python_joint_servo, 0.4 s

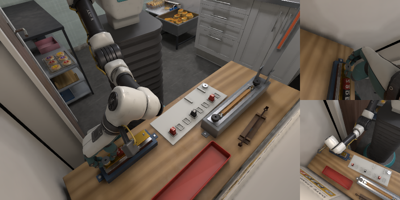R joints 43 -1 57 -38 -104 92, 556 -328 77, -1 0 -100, -17 -98 0, 20, tips 16 29 124, 25 65 125, 6 64 125, -10 43 56, -22 42 51. Torso joints 396. Base. Camera 819 -276 551, -62 28 -73, 48 88 -8
arm.servo_j([0.758, -0.019, 0.996, -0.671, -1.821, 1.613])
arm.gripper.move(0.020)
arm.move_thumb(0.016, 0.029, 0.124)
arm.move_index(0.025, 0.065, 0.125)
arm.move_middle(0.006, 0.064, 0.125)
arm.move_ring(-0.010, 0.043, 0.056)
arm.move_little(-0.022, 0.042, 0.051)
torso.move(0.396)
base.move(0.000, 0.000, 0.000)

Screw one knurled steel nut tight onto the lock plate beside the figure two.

arm.servo_j([0.505, 0.054, 1.471, -0.427, -1.520, 0.788])
arm.gripper.move(0.030)
arm.move_thumb(0.015, 0.024, 0.124)
arm.move_index(0.025, 0.071, 0.126)
arm.move_middle(0.006, 0.070, 0.125)
arm.move_ring(-0.010, 0.041, 0.056)
arm.move_little(-0.021, 0.041, 0.051)
